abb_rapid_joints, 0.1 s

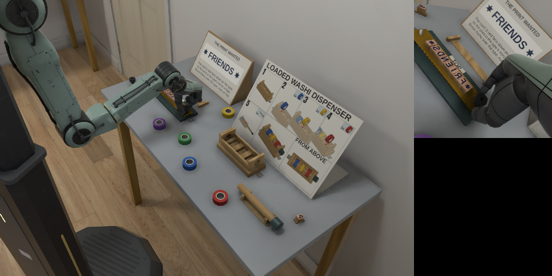R joints 27 1 106 12 -72 -19, 548 -169 47, 0 0 -100, 99 -13 0, 19, tips 19 30 149, 20 83 150, 8 52 89, -13 48 80. Torso joints 705. Base. Camera -468 -766 996, 65 32 -69, 45 -89 1
MoveAbsJ [26.6,1.2,105.7,12.0,-71.8,-19.0], vmax, fine, tool0;
g_MoveTo 18.7;
Set_thumb [19.1,29.9,148.6];
Set_index [20.2,83.4,150.4];
Set_middle [8.1,51.9,89.4];
Set_ring [-13.5,48.4,79.7];
Set_torso [705.3];
Set_base [0.0,0.0,0.0];

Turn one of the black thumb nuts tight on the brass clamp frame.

MoveAbsJ [28.8,2.5,104.2,17.8,-74.1,-28.9], vmax, fine, tool0;
g_MoveTo 16.1;
Set_thumb [19.1,31.9,148.6];
Set_index [20.2,79.4,150.4];
Set_middle [8.1,52.0,89.6];
Set_ring [-13.5,48.5,79.2];
